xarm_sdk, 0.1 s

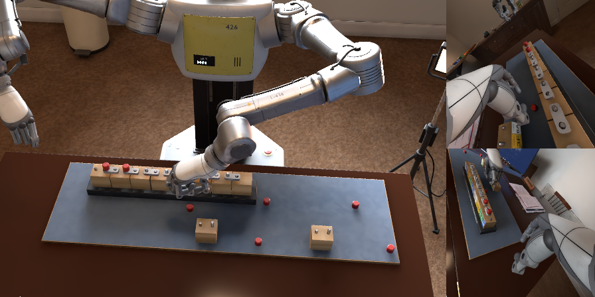R 559 -450 181, 0 0 -100, 76 65 0, 16, tips 16 28 123, 17 74 124, 6 47 80, -11 43 71. L 624 -39 85, 1 -5 -100, -17 98 -5, 15, tips 16 -29 122, 17 -73 123, 7 -47 80, -11 -43 71. Base. Camera 1442 102 1116, -69 -5 -72, -7 100 1
right.set_servo_cartesian([559.1, -450.1, 180.7, 179.9, -0.1, 130.3])
right.set_gripper_position(130)
right.move_thumb(16.0, 28.2, 122.6)
right.move_index(17.4, 73.6, 123.8)
right.move_middle(6.5, 46.9, 80.0)
right.move_ring(-10.5, 43.1, 71.2)
left.set_servo_cartesian([623.9, -39.1, 84.6, -177.3, -0.1, -170.1])
left.set_gripper_position(123)
left.move_thumb(16.2, -28.8, 121.6)
left.move_index(17.5, -73.3, 123.4)
left.move_middle(6.6, -46.8, 80.0)
left.move_ring(-10.6, -43.3, 70.9)
base.move(0.0, 0.0, 0.0)

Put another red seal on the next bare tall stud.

right.set_servo_cartesian([559.1, -450.0, 180.7, 179.9, -0.1, 130.2])
right.set_gripper_position(131)
right.move_thumb(15.8, 27.9, 122.1)
right.move_index(17.4, 73.5, 123.2)
right.move_middle(6.4, 47.2, 80.1)
right.move_ring(-10.5, 43.1, 71.3)
left.set_servo_cartesian([623.8, -39.0, 72.7, -177.3, -0.1, -170.1])
left.set_gripper_position(124)
left.move_thumb(16.0, -28.4, 121.6)
left.move_index(17.3, -73.0, 123.4)
left.move_middle(6.8, -47.1, 80.1)
left.move_ring(-10.7, -44.1, 70.2)
